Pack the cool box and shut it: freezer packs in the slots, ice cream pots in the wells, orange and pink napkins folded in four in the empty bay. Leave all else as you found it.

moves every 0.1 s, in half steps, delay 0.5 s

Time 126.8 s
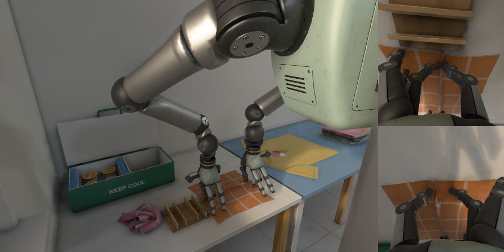C520 R562641448499600502546502411031t500475645i523603629m500524646r477603629e620521449 L514641424500600500454500589000t500510645i523423645m500493647r477422645e459529393

Rt500505500m500496500
Rt500504500m500497501
Rt500504500m500497501
R503508497t500504501m500497501
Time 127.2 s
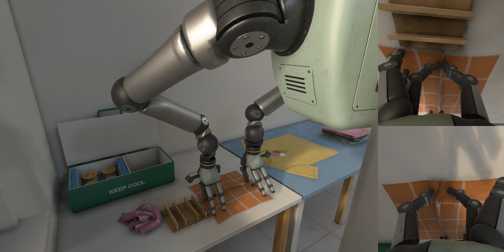C520 R562641448499600502546502411022t500480645i523603629m500519646r477603629e620521449 L514641424500600500454500589000t500510645i523423645m500493647r477422645e459529393

Rt500504501m500496501
R505506497t500504501m500496501
Rt500499500m500496500
R505508497500500500500m500495500
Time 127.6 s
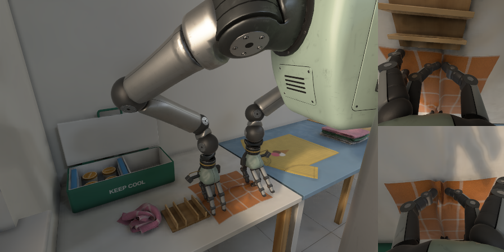C520 R561641449499600502546503411013t500484645i523603629m500515646r477603629e620521449 L514641424500600500454500589000t500510645i523423645m500493647r477422645e459529393

Rm500495500
R505506497
Rm500496501
Rm500496500
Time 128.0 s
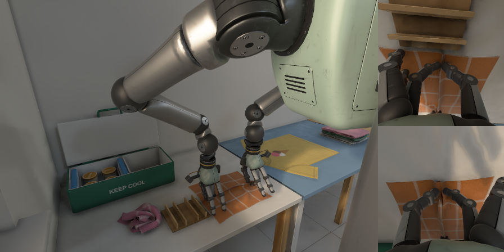C520 R561641449499600502546503411004t500488645i523603629m500510647r477603629e620521449 L514641424500600500454500589000t500510645i523423645m500493647r477422645e459529393

Rt500502500m500497499
Rt500509497i500498502m500489494r500498502
Rt500514494i500495505m500481489r500495505
R502506498t500516493i500492506m500477487r500492506
Ri500493506r500493506
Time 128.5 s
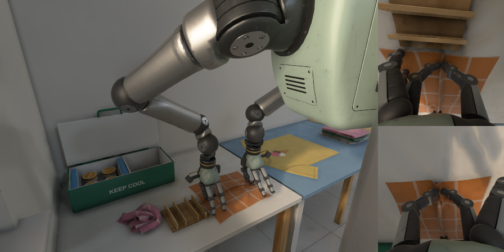C520 R562641448499600502546503411001t500486645i523603629m500505646r477603629e620522449 L514641424500600500454499589000t500510645i523423645m500493647r477422645e459529393

Ri500494505r500494505
Ri500493505r500493505
hold
hold
R509484488r500496502 L507484487
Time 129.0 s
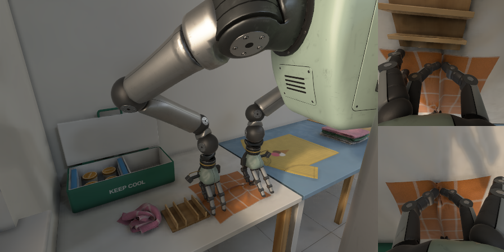C520 R561641448499600503546503411000t500487644i523598634m500505646r477598633e620522449 L514641424500600500454500589000t500510645i523423645m500493647r477422645e459529393

R513462478r500496502 L511462476500500500500
R516440473r500496502 L516440471
R520430465r500495502 L520430465
R520426465r500495502 L520426465
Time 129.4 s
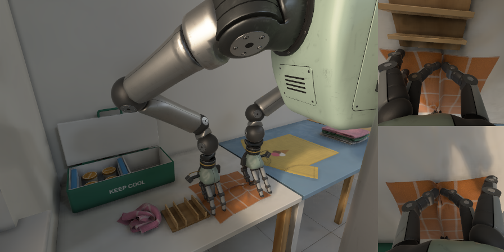C520 R561641448499600503546503411000t500487644i523588641m500505646r477589640e620522449 L514641424500600500454500589000t500510645i523423645m500493647r477422645e459529393

R520426465r500495502 L520426465
R517428467498500500500r500496502 L520428465e495468515
R517428467 L519430467e498454530
R520428465 L519428467e502444539
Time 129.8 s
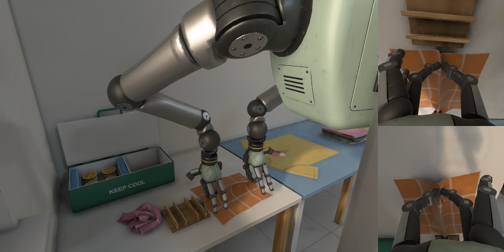C520 R563634445499600502546503411000t500487644i523584643m500505646r477585642e624517452 L516633420500600500454500589000t500510645i523423645m500493647r477422645e456527392

R517434469 L517434469e506442540
R506470493 L504470489e503456525
R492506517 L493506513e501474513
R483530531 L483530533e498490502
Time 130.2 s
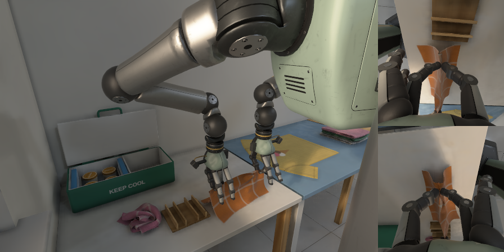C520 R567617437499600502546503411000t500487644i523584643m500505646r477579644e629509455 L520617413500600501454499589000t500510645i523423645m500493647r477422645e454521392

R479540539 L479540541
R478542544 L476542546
R475540548 L477540548
R475538550 L477538550
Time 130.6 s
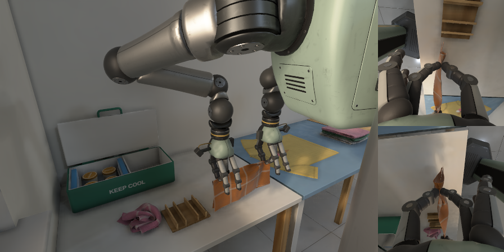C520 R570605433498600502546503411000t500487644i523584643m500505646r477578645e632501456 L522605407500600501454499589000t500510645i523423645m500493647r477422645e454510399

R475538552e467516491 L475538550
R474538554 L473538551
R474540554 L473538551
R475540552 L475538552
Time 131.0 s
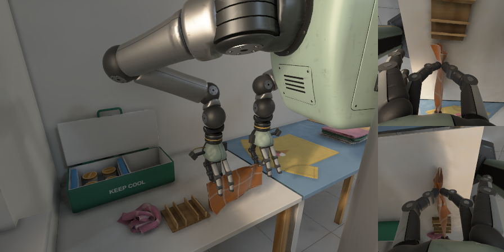C520 R565613441499600501546502411000t500487644i523584643m500505646r477577645e629506455 L517613416500600500454500589000t500510645i523423645m500493647r477422645e454510399

R475538552 L474538554
R475538552 L474538554
R474536554 L475536552
R475528550 L475528548
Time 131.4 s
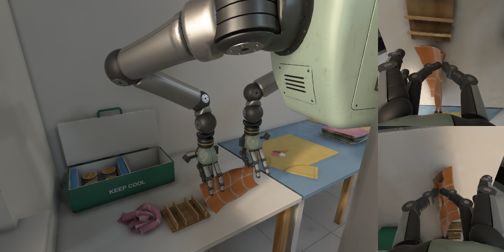C520 R559622453499600501546502411000t500487644i523584643m500505646r477577645e622510453 L512622428500600500454500589000t500510645i523423645m500493647r477422645e455512399

R478522544 L478522544
R481516539 L481516539e522504523
R485512532 L485512532
R492504519 L492504517
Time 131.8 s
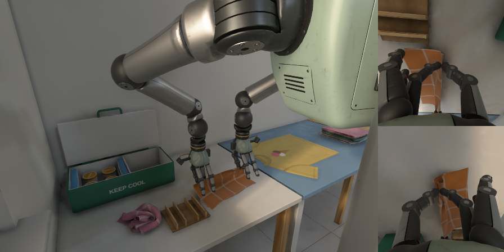C520 R553631465499600501546501411000t500487644i523584643m500505646r477577645e613516449 L505631440500600500454500589000t500510645i523423645m500493647r477422645e458516402

hold
hold
hold
hold
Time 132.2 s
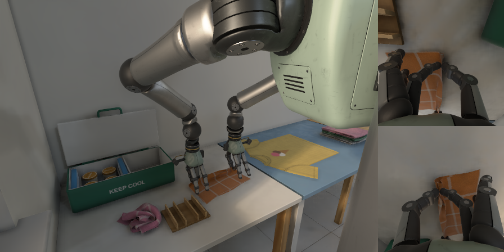C520 R548637475499600501546501411000t500487644i523584643m500505646r477577645e600522442 L500637450500600500454500589000t500510645i523423645m500493647r477422645e463518406

hold
hold
hold
R505496495 L500498498
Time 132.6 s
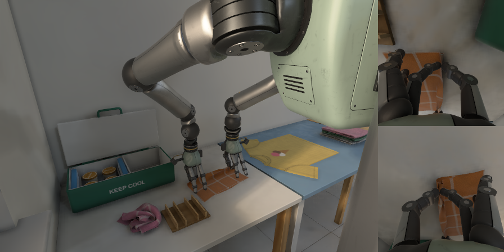C520 R546638478499600501546502411000t500487644i523584643m500505646r477577645e596523438 L499638453500600500454500589000t500510645i523423645m500493647r477422645e464518407

hold
R505496495
hold
hold
hold
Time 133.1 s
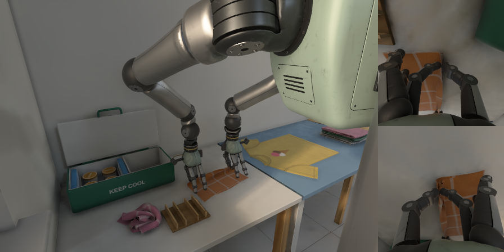C520 R546638478499600502546502411000t500487644i523584643m500505646r477577645e596523438 L499638453500600500454500589000t500510645i523423645m500493647r477422645e464518407

Rt500512494i500503498m500481489r500503499 Lt500487494i500497499m500520489r500498499
R503496497t500500498i500511492m500498496r500512494 L500496498t500501498i500488494m500504496r500489495
R503494497t500486500i500517487m500518500r500517490 Lt500516500i500482490m500484500r500481490
Rt500481501i500515489m500525501r500521485 L502494498t500522500i500486492m500477500r500482489
R505492497t500481501i500511491m500525502 L502486498t500521501i500487491m500476502r500485489
R505484497t500489501i500506495m500514501 L504474499t500513500i500492493m500487500
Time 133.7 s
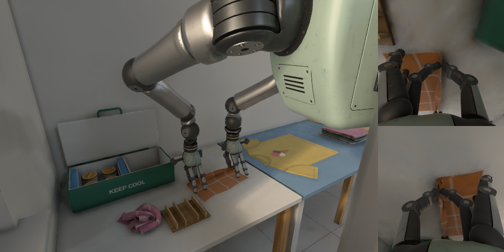C520 R546638478499600502546502411000t500487644i523584643m500505646r477578645e597523439 L499638453500600500454500589000t500510645i523423645m500493647r477422645e464518407

R504460499i500505496m500505500 L509452498500496500500t500505500i500495496
R507436497i500504497 L517434496500488500500i500496496m500499500r500498498
R521416496i500504497 L529440496500464500500
R538410494i500504496 L540462494500440502500i500496496
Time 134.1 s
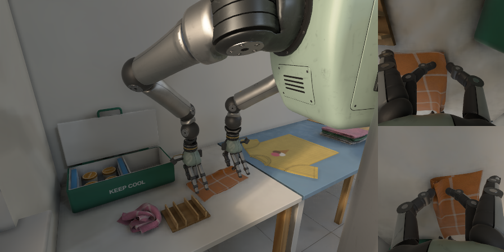C520 R546637477499600502546502411028t500476644i523595636m500522646r477596634e597523439 L499637453500600500454500589027t500523645i523405636m500478646r477404635e463518407

R556414496 L548474494500428502500i500498498r500498498
R568426496i500504496e574438534 L552478495500428500500
R576428498i500502498e582444528 L555478493500426500500
R577428496e582448520 L553478493502426500500i500495496e522508519
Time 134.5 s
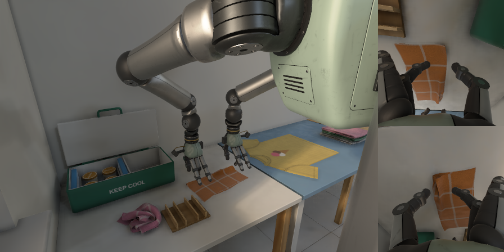C520 R547627478499600502546502411044t500468645i523599633m500530647r477602629e602516445 L501626452500600501447500585044t500531645i523401632m500470646r477398630e461513406

R575430494 L553478493502426500500
R571432495 L552478495500426500500i500497497
R554448497i500505496 L555480493500426500500i500497497e529498529
R535466497 L550478494500430500500i500497497e529480535
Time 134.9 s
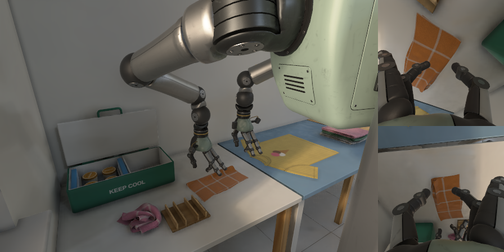C520 R559609477499600502546503411044t500468645i523599633m500530647r477602629e619502454 L511621452500600500412500547044t500531645i523402634m500470647r477400631e462515407

R519484498i500504496 L542482497500440500500i500497498e526478530
Ri500503497 L529486496500456500500e522482523
Ri500503497 L513494495500476500500i500497497e510488512
Ri500503498 L505496497
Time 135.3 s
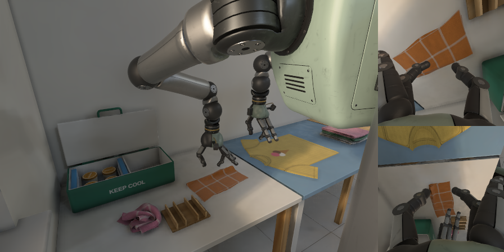C520 R575595477498600502546503411044t500468645i523598634m500530647r477602629e638491458 L522616450500600500400500493044t500531645i523401632m500470647r477399631e467517410

hold
Ri500503497
Ri500502498
Ri500501499
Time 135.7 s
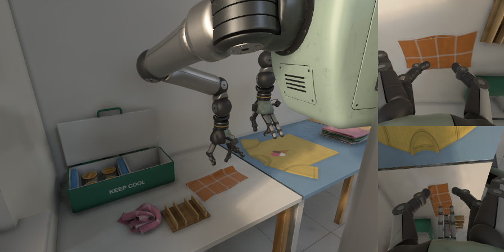C520 R578592477499600502546502411044t500468645i523599632m500530647r477602629e643488457 L530613450500600500411500455044t500531645i523399631m500470647r477399631e472513416

hold
hold
hold
hold
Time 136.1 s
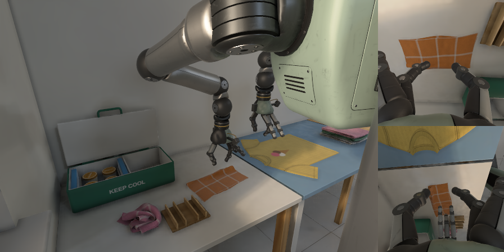C520 R578592477499600502546502411044t500468645i523602630m500530647r477602629e643488457 L530613449500600500411500454044t500531645i523397629m500470647r477399631e472512417

R498498498
R498498500
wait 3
L502518502500496500500
L500542508500492500500
L499564512500488502500
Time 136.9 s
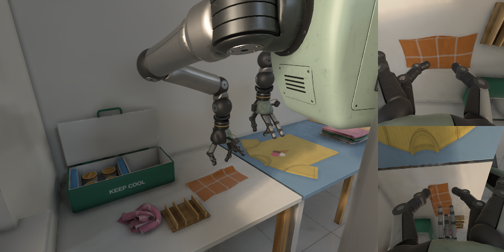C520 R578592477499600502546502411044t500468645i523603629m500530647r477602629e643488458 L530613449500600500411500454044t500531645i523397629m500470647r477399631e472512417

L499574514502486502500
L500570510502486500500
L501558506502490500500
L499544504
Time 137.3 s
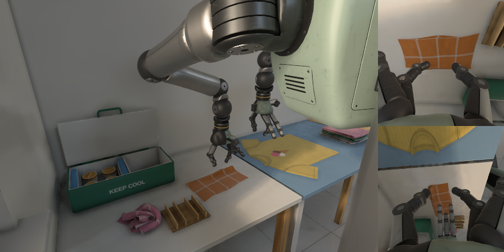C520 R578592477499600502546502411044t500468645i523603629m500530647r477602629e643488458 L530616450500600500412500452044t500531645i523397629m500470647r477399631e473513417

L500536500
L500530500
L502524498e514510503
L502514498e509504504
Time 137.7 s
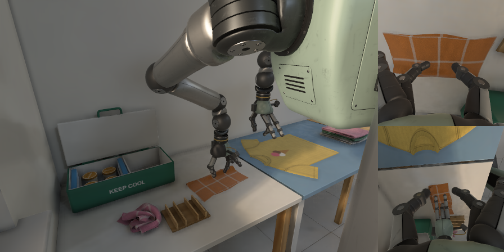C520 R578592477499600502546502411044t500468645i523603629m500530647r477602629e643488458 L530631453499600499418499443044t500531645i523397629m500470647r477399631e478522417

Le505500503
hold
hold
hold
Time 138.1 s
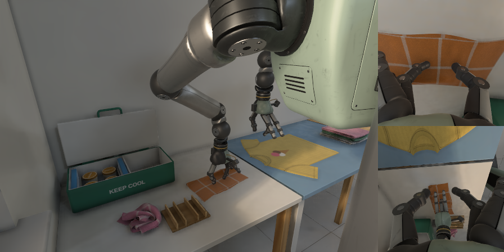C520 R578592477499600502546502411044t500468645i523603629m500530647r477602629e643488457 L530640454499600500418499442044t500531645i523397629m500470647r477399631e481527417

L499502496500500498500m500498501
L499504496501500496500
L499506496
Lm500498501
Lt500501500
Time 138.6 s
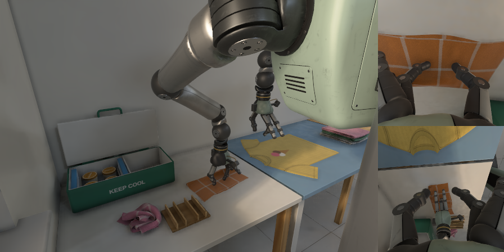C520 R578592477499600502546502411044t500468645i523603629m500530647r477602629e643488458 L530640454499600500418500443042t500531645i523397629m500471646r477399631e482527417

hold
hold
Lt500501501m500497501
hold
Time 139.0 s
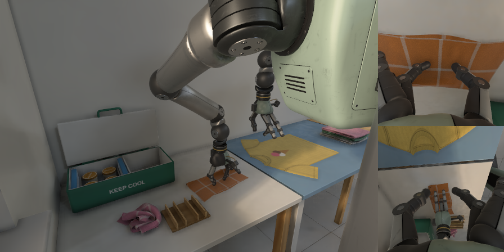C520 R578592477499600502546502411044t500468645i523603629m500530647r477602629e643488458 L530640454501600501418502443042t500531645i523397629m500471646r477399631e480527416

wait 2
Lm500496501
L501504496t500497500m500502500r500498498
Lt500495500m500504500
hold
Lt500495500m500504500
Lt500495500m500504500
L501506496t500495500m500504500
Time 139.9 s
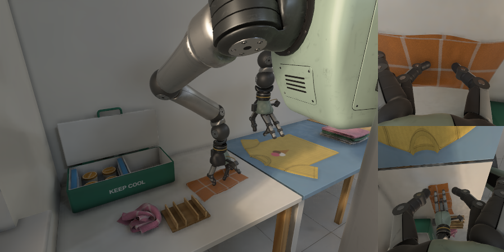C520 R578592477499600502546502411044t500468645i523603629m500530647r477602629e643488458 L530640454501600501418501443042t500531645i523397629m500471646r477399631e481527416

Lt500495500m500504500
Lt500495500m500504500
L501504496m500504500
Lt500496500m500504500
L500506498t500496500m500504500
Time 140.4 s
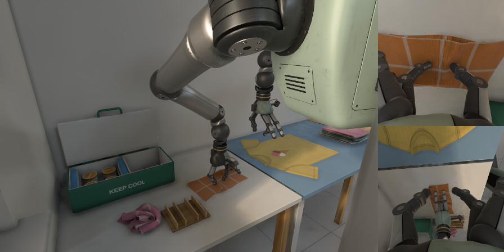C520 R578592477499600502546502411044t500468645i523603629m500530647r477602629e643488458 L530640454501600501418501443034t500527645i523397629m500475646r477400631e481527417

Lt500496500
L501504496m500504501
Lt500496501
Lm500504500
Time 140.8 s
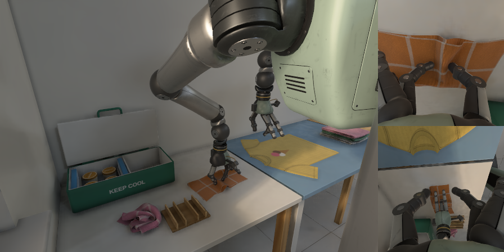C520 R578592477499600502546502411044t500468645i523603629m500530647r477602629e643488458 L530640454501600500418501443027t500524645i523397629m500479646r477400631e481527417

L501506496t500496500m500505500
Lt500495500m500505500
Lt500501500m500504500
L500504498t500501500m500504500
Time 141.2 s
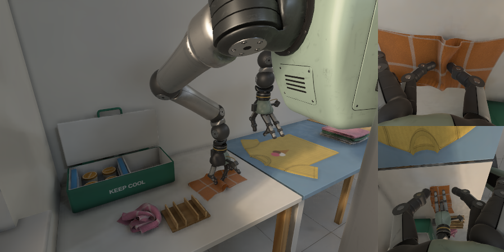C520 R578592477499600502546502411044t500468645i523603629m500530647r477602629e643488458 L530640454501600501418501443020t500521644i523397629m500483646r477400631e481527417

Lm500504500
L501504496m500504500
Lm500504501
L499506496m500504501
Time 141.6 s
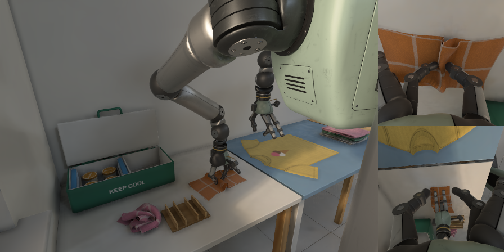C520 R578592477499600502546502411044t500468645i523603629m500530647r477602629e643488458 L530640454501600501418501443011t500517645i523397629m500488646r477400631e481527417

Lm500504500
L499506496m500505500
Lm500504500
Lt500498499i500501501m500504498r500498498
L499504496t500491498i500505504m500511494r500501500
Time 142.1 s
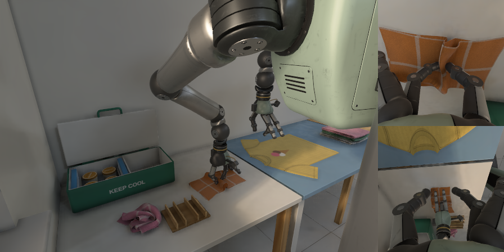C520 R578592477499600502546502411044t500468645i523603629m500530647r477602629e643488458 L530640454501600501418501443008t500518644i523397629m500492646r477400631e481527416

Lt500486495i500506505m500518489r500504503
L501504496t500486495i500506505m500519489r500506505
Li500506505r500505504
L502504498i500506505r500503502
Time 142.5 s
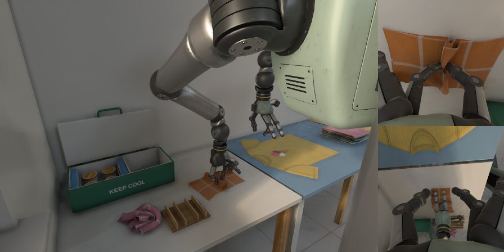C520 R578592477499600502546502411044t500468645i523603629m500530647r477602629e643488458 L530641454501600501418501443002t500518644i523397629m500498646r477400631e481527416

Li500507505r500503502
Li500507504
Li500506504r500503502
L502492498i500507504
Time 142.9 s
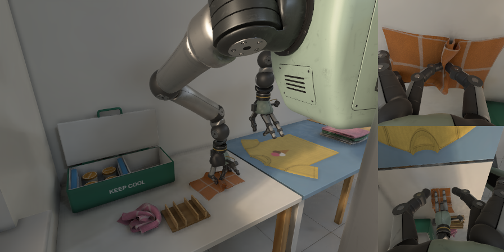C520 R578592477499600502546502411044t500468645i523603629m500530647r477602629e643488458 L530641454501600500418501443000t500516644i523403633m500499645r477406637e480527416

L502470498i500507504
L500442498i500504502
L499422496i500503501
L500414498i500503501r500501500
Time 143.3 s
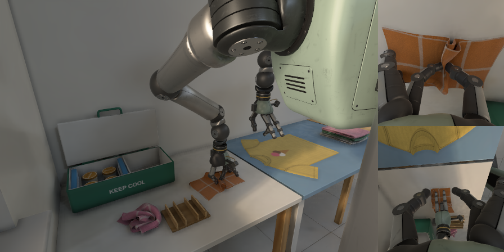C520 R578592477499600502546502411044t500468645i523603629m500530647r477602629e643488458 L530641454501600500418501443000t500517644i523410639m500499645r477410639e481527416

L500412498500498500500i500503501e480454506
L502412498i500503501r500501501e484452507
L502414498r500504502e489442512
L495416505r500504502e489434512
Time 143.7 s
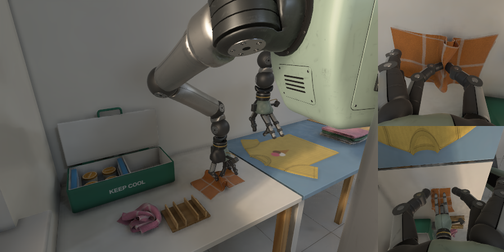C520 R578592477499600502546502411044t500468645i523603629m500530647r477602629e643488457 L530634454501600501418501443000t500516644i523418643m500499645r477412641e478524416

L483420513500502500500r500501500e487438505
L468434526500502498500r500501501e484440499
L451458539501504494500r500503501e478452489
L441476549504506493500r500503501
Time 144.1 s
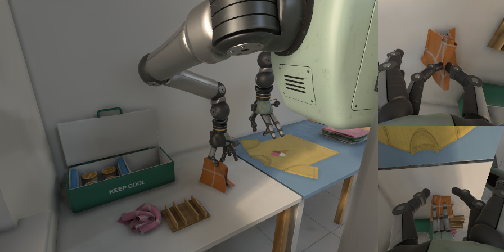C520 R578592477499600502546502411044t500468645i523603629m500530647r477602629e643488458 L530615454502600501419502442000t500516644i523421644m500499645r477413641e473514417

L436488552503506495500r500501500
L435492554503506495500r500502501
L433494553503506495500r500503501
L436494552505506495500
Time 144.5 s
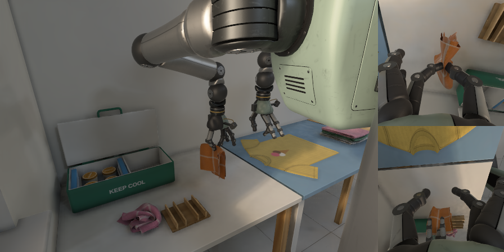C520 R578592477499600502546502411044t500468645i523603629m500530647r477602629e643488458 L526599457502600502418503443000t500516644i523422645m500499645r477416643e469500417

L435494554505506495500
L437492554505506495500
L437492554505506495500
L443492545503504497500e520494521
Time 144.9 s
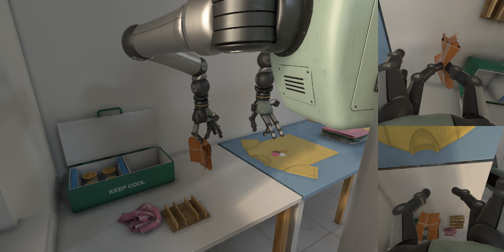C520 R577592477499600502546502411044t500468645i523603629m500530647r477602629e643488457 L512595469507600504416508447000t500516644i523422645m500499645r477419644e464496413

L458494534503504497500e519498516
L477494522e515506516
L491498506e511510506
hold
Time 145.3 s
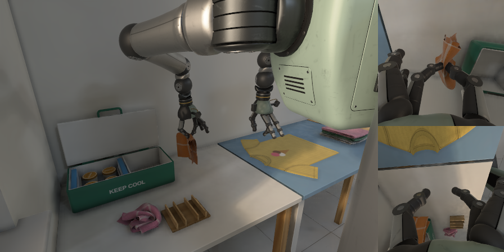C520 R577592477499600502546502411044t500468645i523603629m500530647r477602629e643488457 L498594481512599506414514451000t500516644i523422645m500499645r477422645e463495413

hold
hold
hold
hold
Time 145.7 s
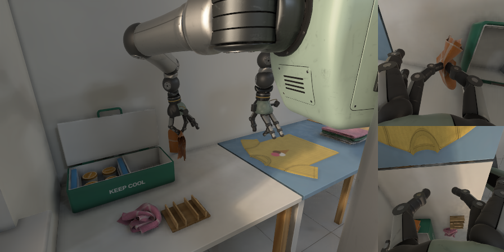C520 R577592477499600502546502411044t500468645i523603629m500530647r477602629e643488458 L488593490515599508413517454000t500516644i523422645m500499645r477422645e465495415

hold
hold
hold
hold
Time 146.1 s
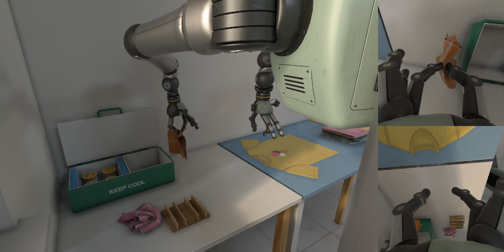C520 R577592477499600502546502411044t500468645i523603629m500530647r477602629e643488457 L487593490515599508413517454000t500516644i523422645m500499645r477422645e465496415

hold
hold
hold
hold
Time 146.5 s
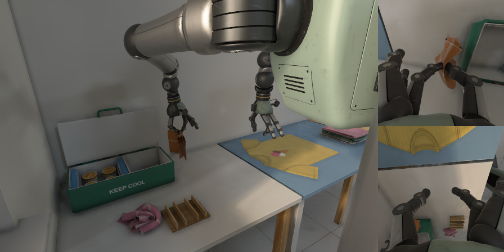C520 R577592477499600502546502411044t500468645i523603629m500530647r477602629e643488457 L488593490515599508413517454000t500516644i523422645m500499645r477422645e465496415

hold
hold
L484506486504500493500
L465516474507500485500
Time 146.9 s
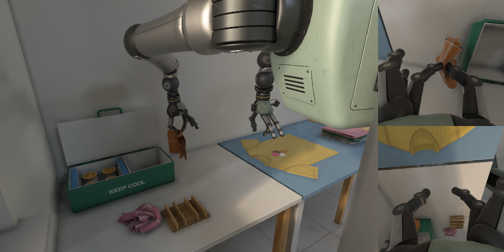C520 R577592477499600502546502411044t500468645i523603629m500530647r477602629e643488457 L488593490515599508413517454000t500516644i523422645m500499645r477422645e465496415

L448524464510500480500
R501498496 L441528461513502476500
L441528461514502474500
L443530461511500476500
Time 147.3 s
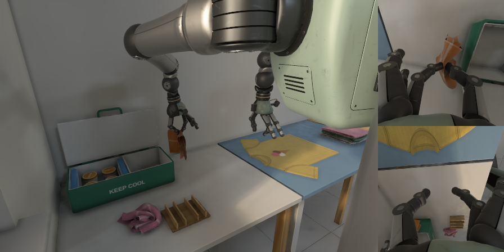C520 R577592477499600502546502411044t500468645i523603629m500530647r477602629e643488457 L488593490515599508413517454000t500516644i523422645m500499645r477422645e465496415

L448530466510500482500
L453530470507500487500
L453532472506500491500
L454534474504500493500
